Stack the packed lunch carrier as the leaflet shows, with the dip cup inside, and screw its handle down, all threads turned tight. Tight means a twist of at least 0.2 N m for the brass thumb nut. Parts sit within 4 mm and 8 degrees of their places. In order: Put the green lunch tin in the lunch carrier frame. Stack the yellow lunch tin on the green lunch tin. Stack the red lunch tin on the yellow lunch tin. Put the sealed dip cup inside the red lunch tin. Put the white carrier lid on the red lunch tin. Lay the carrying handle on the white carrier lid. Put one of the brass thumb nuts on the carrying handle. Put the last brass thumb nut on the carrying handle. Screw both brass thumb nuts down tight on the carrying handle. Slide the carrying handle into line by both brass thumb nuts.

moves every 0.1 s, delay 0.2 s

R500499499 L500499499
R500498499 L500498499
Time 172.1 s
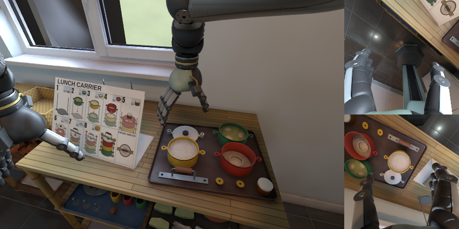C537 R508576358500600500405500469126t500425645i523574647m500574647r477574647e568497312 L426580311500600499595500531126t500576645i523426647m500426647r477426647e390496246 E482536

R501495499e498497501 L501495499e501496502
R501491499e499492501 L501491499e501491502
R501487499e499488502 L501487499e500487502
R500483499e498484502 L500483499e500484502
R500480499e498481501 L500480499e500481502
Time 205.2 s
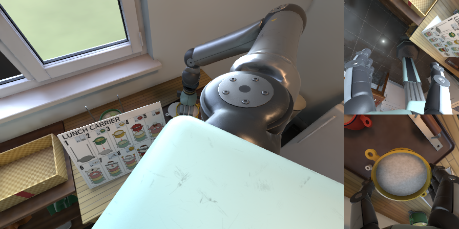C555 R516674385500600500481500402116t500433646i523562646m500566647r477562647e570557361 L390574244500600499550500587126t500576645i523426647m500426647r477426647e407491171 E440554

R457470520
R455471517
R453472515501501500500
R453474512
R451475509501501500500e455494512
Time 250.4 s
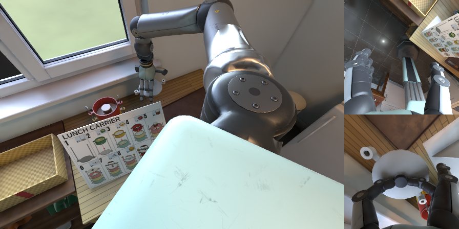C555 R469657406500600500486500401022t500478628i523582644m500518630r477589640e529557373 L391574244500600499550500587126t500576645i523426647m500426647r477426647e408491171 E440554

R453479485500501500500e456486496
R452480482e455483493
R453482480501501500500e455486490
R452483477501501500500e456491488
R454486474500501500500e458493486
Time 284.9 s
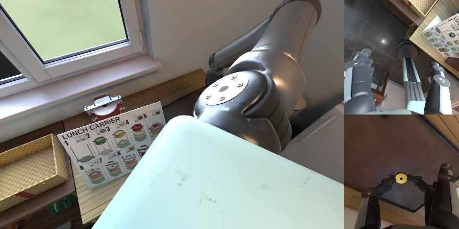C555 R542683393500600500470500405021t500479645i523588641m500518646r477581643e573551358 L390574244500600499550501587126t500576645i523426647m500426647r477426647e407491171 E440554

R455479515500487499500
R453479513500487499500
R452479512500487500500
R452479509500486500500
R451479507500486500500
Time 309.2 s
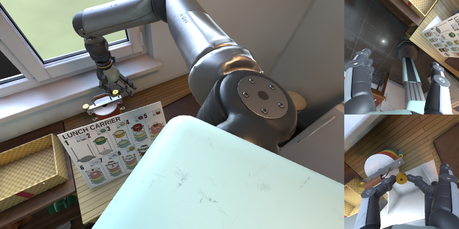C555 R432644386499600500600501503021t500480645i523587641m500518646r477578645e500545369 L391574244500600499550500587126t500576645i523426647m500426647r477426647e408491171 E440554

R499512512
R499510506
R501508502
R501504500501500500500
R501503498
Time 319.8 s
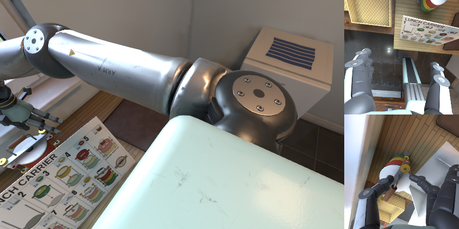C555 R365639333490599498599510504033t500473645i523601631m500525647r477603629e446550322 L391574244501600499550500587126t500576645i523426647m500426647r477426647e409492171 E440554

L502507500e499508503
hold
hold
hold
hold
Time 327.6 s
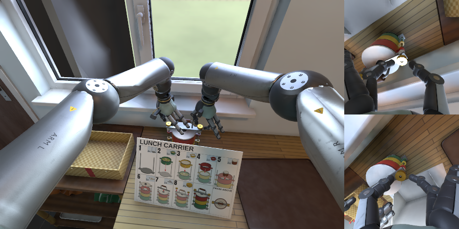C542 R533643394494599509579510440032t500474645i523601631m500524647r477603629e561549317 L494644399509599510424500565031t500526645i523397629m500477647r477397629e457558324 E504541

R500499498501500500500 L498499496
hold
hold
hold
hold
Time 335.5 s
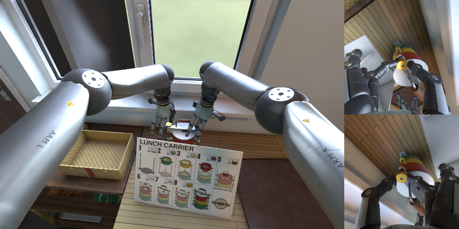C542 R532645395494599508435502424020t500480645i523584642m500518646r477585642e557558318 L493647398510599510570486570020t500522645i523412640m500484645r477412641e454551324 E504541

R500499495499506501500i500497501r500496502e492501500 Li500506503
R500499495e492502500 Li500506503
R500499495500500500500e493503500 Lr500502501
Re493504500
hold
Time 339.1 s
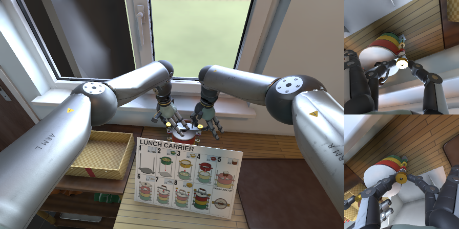C542 R533646394494599509583510445024t500478645i523602629m500520647r477598633e560551318 L494647398509599511420501560024t500523645i523402633m500481647r477401633e455559325 E504541

R500499497497548504500i500494505r500495503 L498499496505548505500t500481493i500504503m500521490r500505504
R501499496497551505500t500517493i500494505r500496503 L499498496505551506500i500505504m500522490r500506504
R500499496497551505500i500494505m500478491r500495503 L499498496505552506500i500506504m500521491r500505504
R501499496497551504500i500494504r500493504 L500498497505552506500i500506504r500505504
R500498496497552504500r500494504e487509500 L500498497506553506500r500506504
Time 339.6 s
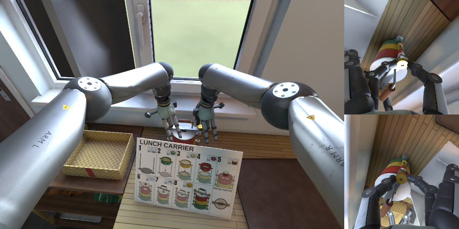C542 R532646394494599509534510406020t500480645i523595635m500518646r477592637e559556318 L494647397510599511472492596020t500522645i523406636m500484646r477406637e452556325 E504541

R500499495497552505500i500496502r500494504e493506500 L500498497506553506500i500505503r500503502
R500499495497552505500i500495503m500477490r500494503e494503500 L500498497506553505500e502498498
R501499496497552505500t500516494i500494503r500498501e494503500 L500498497506552505500i500504503e502504499
R500498496498541503500i500494503r500499500e492504500 L500498497505541504500i500504502
R500499495499520502500r500498501 L501498497502520502500i500502501m500520492
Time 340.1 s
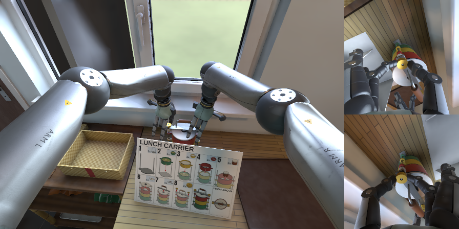C542 R532646394493599508441503420020t500480644i523587640m500518646r477584643e557559318 L493647397510599510565486574020t500522645i523413641m500484645r477414642e452551324 E504541

Ri500496502 L501498497i500499499
Ri500496502r500497501 Li500501500
hold
Rt500508498i500499500m500488496r500500499 Lt500491497i500501501m500511496r500499499
R500498495500499500500t500501500i500502499m500499500r500502499 Lt500501500i500499500m500501500r500499500
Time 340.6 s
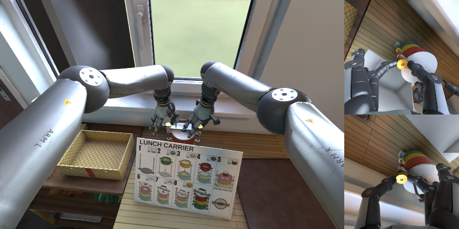C542 R532646395493599509415499447020t500480644i523580644m500518646r477580644e558559318 L493647397509599510589487545020t500522645i523417643m500484646r477414642e452550324 E504541

R500498495500487499500t500499500m500501500 L501498497500487498500m500499500
R500499495502467497500 L501498497497466496500r500499499
R500499496503453496500t500500499m500500499 L500499497495452494500t500501500
R501499496503448495500t500500499m500501499 L500500498495447494500i500499499m500500499
R499499497503447495500t500498499m500503500 L499500498495447494500t500504500m500497500r500501501
R500499497503447496500 L499500498495447494500m500496500
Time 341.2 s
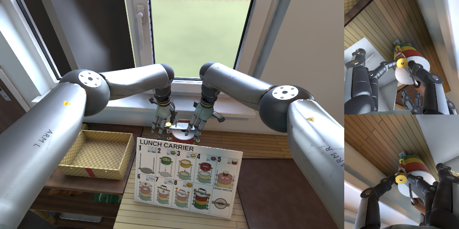C542 R532646395494599508445503417025t500477645i523581644m500520646r477581643e558557318 L494646397510599510561486578025t500524646i523416643m500481646r477414642e452553325 E504541

R500498497504448496500 L499499497495447494500t500502500i500498499m500497500r500499500
R501499497504448495500t500499500e498498500 L500499497495447494500i500490494r500491494
R501499498503447495500t500500501m500501500e493505501 L499499497494447494500t500499499i500488492m500499500r500487491
R500500498503447495500t500501500e493505500 L499499497494447494500i500487491m500499501
R501499498503459496500t500501500i500505497m500501500r500505498 L500500496496459496500i500492493r500495496
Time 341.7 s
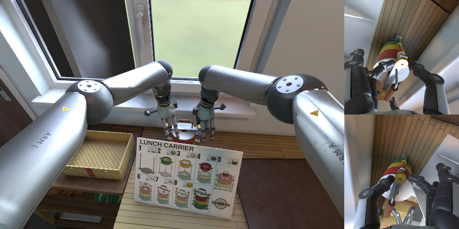C542 R533646394494599509540510409030t500475644i523581644m500522646r477581643e560551318 L494647398510599511465493593031t500527646i523412641m500478646r477413641e453559325 E504541

R501498498501481499500i500511493r500510494 L500499496498481498500i500494494r500496497
R501499497500496500500t500499500i500514492m500501500r500513491 Li500496496r500496497
Ri500511493r500512492 L498498497500500500500
Ri500507495 Li500498499r500496496
Ri500503497r500504497 Lr500496496
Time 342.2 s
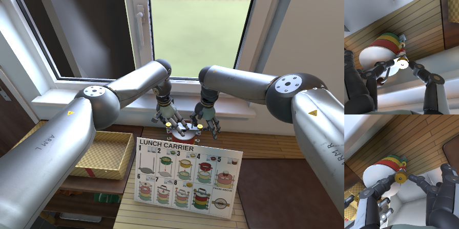C542 R533646394494599508584510446030t500475645i523588640m500523646r477588640e559550318 L494647398510599510420502560031t500526645i523400631m500476647r477404635e456562324 E504541

Ri500502498r500503498
Ri500504497r500504497
Rr500504497
Ri500506496r500504496
Rt500501500i500507493m500499500r500503497 Lt500499500m500502500
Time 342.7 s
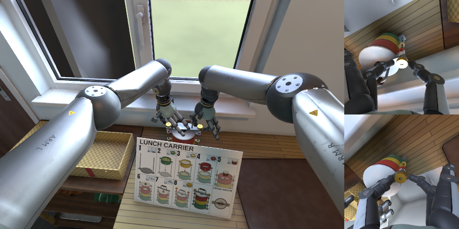C542 R533646394494599509583510446032t500474645i523593637m500524646r477598633e560550318 L494647398509599510420501560031t500526645i523397629m500476647r477398629e457562324 E504541

R500499498500499500500t500504500m500495500r500502498 L499499495500499500500t500496500m500505500
R499499498500498500500 L499499495500498500500m500505500e500497500
Rt500504500m500496500 L499499495t500496500m500505500
R500499498t500499500m500495500 Lt500501500m500505500
R501499498500501500500t500502500i500504496m500495499 Lt500501500m500506500
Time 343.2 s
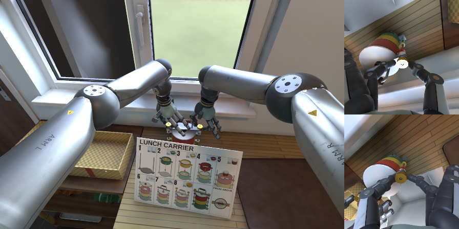C542 R532645394494599508584510447026t500476645i523598633m500520646r477599632e559550318 L494647398509599510419501559026t500524645i523397629m500480647r477398629e455561324 E504541

R501499497500505500500t500508497i500502498m500487495r500500499 L499499496501504500500t500496499m500505498
R500499497499523502500t500515495i500499501m500479491r500497502 L499499497503523503500t500489497i500503502m500513495r500503503
R499500498498542504500t500516494i500496503m500478490r500495504 L498499497504542505500t500483494i500506505m500520490r500506505
R500499498497550504500t500516494i500495504r500495504 L499499497505550506500t500483494i500506505m500523489r500506505
R500499497497552504500i500495504m500478490r500497502 L499499496505552506500t500483494i500506505r500506505
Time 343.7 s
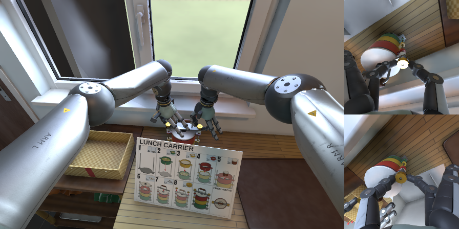C542 R532645394494599508575510435022t500478644i523597634m500517646r477596634e559551318 L494646397509599511428499570022t500523645i523398630m500483647r477398629e454559325 E504541

R500499497497552504500i500495504r500498502 L499498497505552505500i500506505r500506505
R500499497497551505500r500498501 L499498497506552505500i500507505r500507505
R500499496497552505500 L500498497506553506500i500507505m500522491r500507505
R501499496497552504500e493504500 L500498497506552506500i500504503m500521491r500507504
R501499496497551504500e496500500 L500499497505552506500t500482493i500504502r500507504
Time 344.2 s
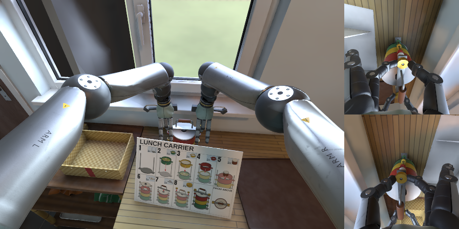C542 R532645395494600508497508400021t500479644i523591639m500518646r477591639e556558318 L494647397510599510508489599020t500523645i523406637m500485646r477406636e451554325 E504541

R501499496498548504500e496503500 L500499497505549505500i500501501e505500499
R501499496499530503500e496504500 L501499497503530503500r500505503
R501499495499511501500 Li500502501r500505502
R500499495 Li500501500m500523490
hold
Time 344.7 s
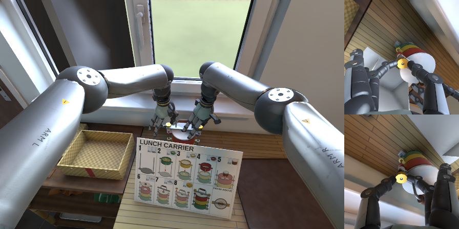C542 R532646395494599509418500443020t500480644i523587641m500518646r477585643e556559318 L493647397510599510586486549020t500522645i523412641m500484646r477416643e452550325 E504541

Rt500511497i500501499m500482493r500503498 Lt500487496i500501500m500517493r500502501
Rt500504499i500501500m500494498r500501499 Lt500496499i500500501m500506498r500499500
R500499495501496500500t500499500m500501500r500501500 L501500497500496499500t500501500m500499500
R500499496502478499500i500501499 L501500497498477497500
R501499496502459497500m500501500r500502499 L501500496496458495500t500501500
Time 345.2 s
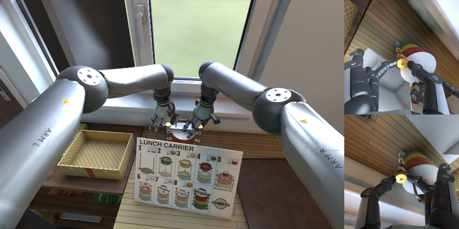C542 R532646395494599508417500444022t500479644i523587642m500518646r477583644e555559318 L494646397510599511586486548022t500522645i523414641m500483647r477420644e452550325 E504541

R501499496503450495500t500499500m500501500 L500500497495449494500t500501500m500501500
R500499497503448495500t500498500i500502499m500503500r500502498 L498500498495448494500t500504500m500499500
R500499497503448496500 L498500498494448495500t500504500m500497500
R500498497503448496500t500498500m500502500 L499499497494448494500t500504499m500497499
R502499497504449495500e499499500 L501499497495448494500t500501500i500497498r500496498
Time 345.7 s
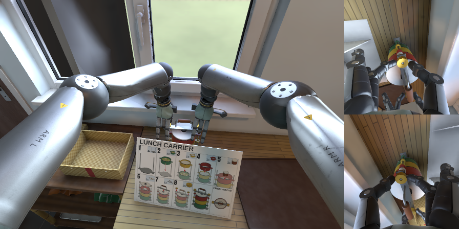C542 R532646395494600508484507402027t500476644i523589640m500521646r477585643e558555318 L494647397510599511522487597027t500525645i523414642m500481647r477419644e451555325 E504541

R501499498504449495500i500506496m500501500r500506496 L499500497495448495500i500490493m500497500r500487492
R501500497503448496500i500507495r500512493e496504499 L500499497495448495500t500498500i500489492r500486492
R501498498503452496500m500501500r500518488e495506500 L500499496495453495500i500490492r500487491e512506498
R501499498502470497500i500506495m500501500r500515490 L499499496497471496500t500499500i500494495r500490492e506503499
Ri500505496r500507494 L499499497499490499500i500494495r500492494e507500499
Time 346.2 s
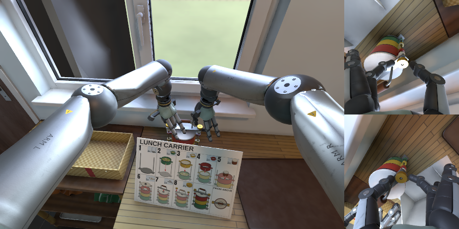C542 R532646394494599509573510433030t500475644i523594636m500523646r477587642e559551318 L494647397509599511431499572032t500526645i523405636m500477646r477407637e455561325 E504541

Rr500506495 L498499496500498500500
Ri500504497 Li500497497
Ri500504496r500507494 Lr500499499
Rr500504496
Ri500504496r500502498 L499500497
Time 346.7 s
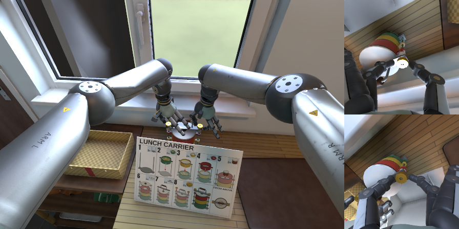C542 R532645395494599509584510447031t500475644i523599632m500524646r477600632e559550318 L494645397509599511419501559031t500526644i523398630m500476647r477398630e454559325 E504541

Ri500502498
hold
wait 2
R501499497500499500500t500502500i500505496m500497500 L499500497500499500500t500498500m500503500
R501500497t500504500m500495500 L499500497500498500500t500496500m500505500
hold
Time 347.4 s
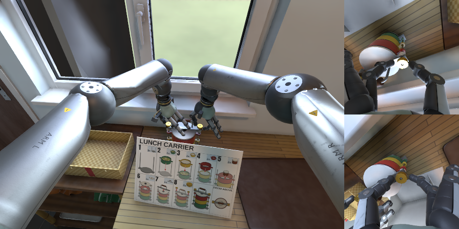C542 R532645395494599509584510446031t500475644i523598633m500524646r477602629e559551318 L494646397509599511419501559031t500526644i523398629m500476647r477398629e454559325 E504541

Rt500501500m500495500 L499499497500500500500t500496500m500505500
Rt500498500m500495500 Lt500501500m500505500
R500499497500504500500t500502500m500496499 L499499496501504500500t500498500m500504499
R500499497499522502500t500509497i500499501m500487495r500496504 L499499496502523502500t500492498i500503503m500512495r500503503
R499499498498542504500t500516495i500495504m500480491r500494505 L498499497504542505500t500485495i500505505m500520491r500506505
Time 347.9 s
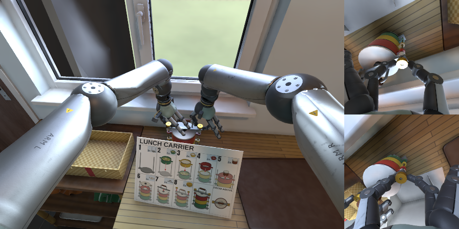C542 R533645394494599509584510447025t500476645i523601630m500519647r477602629e560551318 L494646398509599511419501558024t500523645i523398629m500481647r477398629e455560325 E504541

R500500498497551505500t500516494i500492506m500478490r500494505 L499499497506551506500t500484494i500506505m500522490
R500499497497551505500t500516494i500493506m500478490r500494505 L499499497506552506500t500483494i500506505m500522490r500506505
R500499496497551504500t500515495i500493505r500494505 L499499497505552506500i500506505r500506505
R501499496497551504500i500493504r500493505 L499498497505552506500i500507505r500507505
R501499496497551505500i500493504e488509500 L499498497505552505500i500507505m500521492
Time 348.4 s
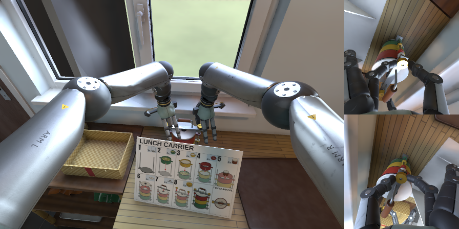C542 R532645395494599509528510405021t500479644i523595636m500517646r477597634e559555318 L494646397509599511478491597021t500522645i523404634m500484645r477404634e452556325 E504541

R500499496497551505500i500493504e490504501 L500498498506551505500e503494498
R500499496497551504500i500493504r500496503e491501500 L500498498506551506500i500505503m500520492r500505503
R500499496497548504500i500493504r500495503e492503500 L500499497505548505500m500521491r500506503e506500500
R500499496498530503500e492503499 L500499497503530503500
Ri500497501r500499500 L500499497502511501500i500503502r500505502
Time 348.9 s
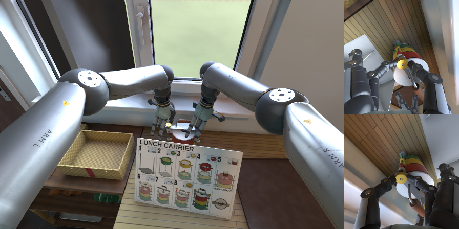C542 R532646395494599508436503423020t500479644i523584642m500517646r477589640e557559318 L493647397510599510569486571021t500522645i523412640m500484646r477411640e452551325 E504541

Ri500498501r500499500 Li500503502r500505502
Ri500498501r500498501 Lr500505502
Rr500496502 Li500501500r500504502
hold
R501499495
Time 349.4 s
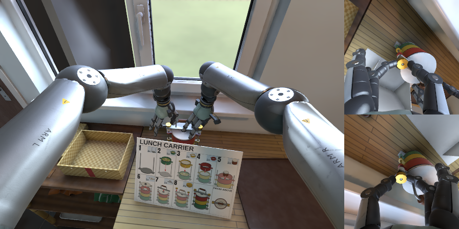C542 R532646395494599508418499442020t500479644i523578645m500517646r477583643e556559318 L493647397510599511587486548021t500522645i523417643m500484646r477421644e452550325 E504541

R501499494r500497501 Lt500483493i500502501
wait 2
Rr500498501
hold
Rt500508497m500487495r500499500 Lt500491497m500512496
Rt500501500m500499500r500501500 Lt500499500m500501500
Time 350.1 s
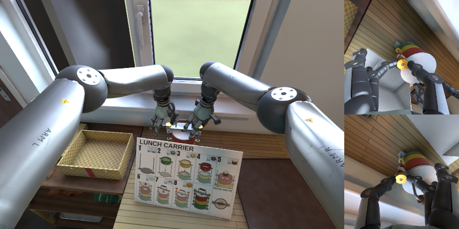C542 R532646394494599508418500442020t500479644i523578645m500517646r477579645e557558318 L493647397510599511586486548021t500522645i523419644m500484646r477422645e451550324 E504541

R500499495501490499500t500499500m500501500 L501499497499489498500t500501500m500499500
R500499495502470498500 L501499497497468496500
R501499495502455496500t500500499m500501500 L500499497495454495500t500501500
R500499496503450496500t500500499m500501500 L499500497495449494500m500500499
R499499497503449496500t500499500m500503500 L499500498495448494500t500503500m500498500
R500499497503449495500t500499500 L498500498495448494500m500498500
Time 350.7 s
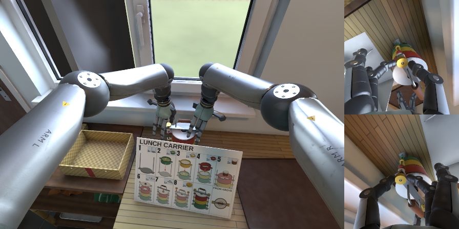C542 R532646394494599508455505411025t500476645i523578645m500519646r477579645e558556318 L494646397510599511551486585025t500524645i523419644m500481646r477422645e452553325 E504541

R499498497504448495500 L499499497495448494500
R501498497504449496500e498499499 L499499497495448494500t500500499i500494496m500497500r500493497
R502499497503449496500e496506500 L500499497494448494500t500499500i500487492r500485491
R502501498503449495500i500503499r500503498e494508501 L500499497494449495500i500486492r500484491
R501500498503458496500t500501500i500513493m500502500r500511494 L500500496496459496500i500487491r500485490
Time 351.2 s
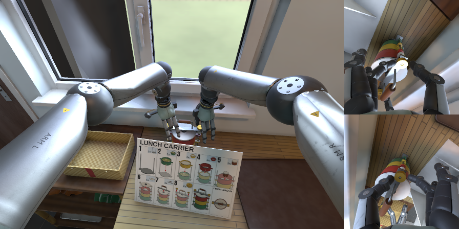C542 R532647394494599509548511413029t500474645i523578645m500521646r477579645e561552318 L494648398510599511456494590030t500526645i523417643m500478646r477419644e453560325 E504541

R500497499501480498500r500511493 L499498497499480498500i500490492m500499501r500488491e503502499
R500499497500494499500i500511493r500513492 Li500493494
R499499497i500509494r500509493 Li500495496r500495496
Ri500509493r500509494 L499499496500500500500
Ri500506495 Lr500499499
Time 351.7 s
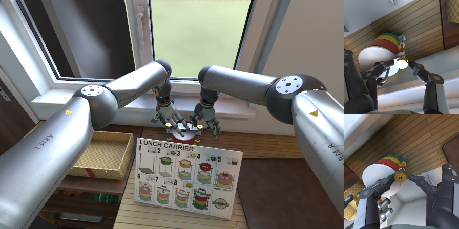C542 R533646394494599508584509447030t500475645i523591638m500523646r477592637e560551318 L494647398509599511420501559031t500525645i523399631m500476647r477400631e455562325 E504541

Ri500503497
Ri500502499r500501499
Ri500502498r500501499
Ri500502498r500502498
Ri500505496m500501500
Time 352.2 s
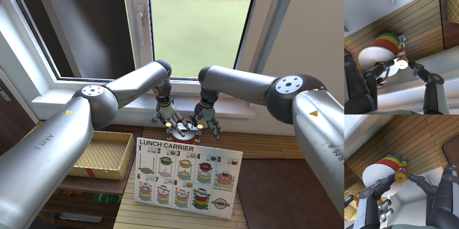C542 R532646394494599509584509446030t500475645i523595636m500523646r477599632e560551318 L494647398509599511419501559031t500525645i523397629m500476647r477398630e455562325 E504541

R500499498t500499500i500506495r500504496
R500499499
Rr500503498
Ri500502498r500502498
R501499498i500503497r500504496
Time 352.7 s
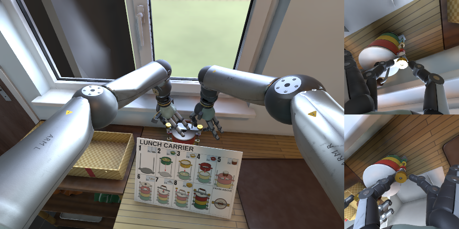C542 R532646394494599508584509446032t500474645i523601631m500524646r477598633e559551318 L494647398509599511420501559031t500525645i523397629m500476647r477398629e455562325 E504541

hold
Rt500501500i500502498m500499500 Lt500498500m500502500
Rt500504500m500496500 L500499496500499500500t500495500m500506500
R501500498500499500500 L500499496500498500500t500495500
Rt500504500m500496500 Lt500495500m500506500
